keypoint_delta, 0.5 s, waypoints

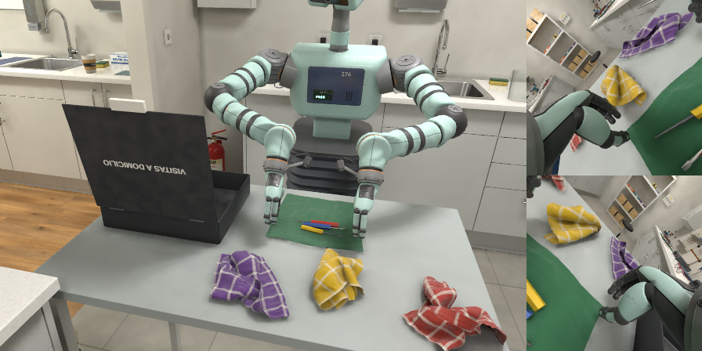R 34 542 888, 0 100 0, -27 0 -96, 24, tips 13 21 104, 18 58 105, 4 58 105. L 239 541 832, 0 100 0, 26 0 97, 24, tips 13 -21 105, 18 -58 105, 3 -58 105. Base. Camera 598, 0 43 90, 100 -1 0

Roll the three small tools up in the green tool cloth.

R501544503t500500500i500500500m500500500 L497544503502500505500500496t499500500i500500500m500499500 B500500500
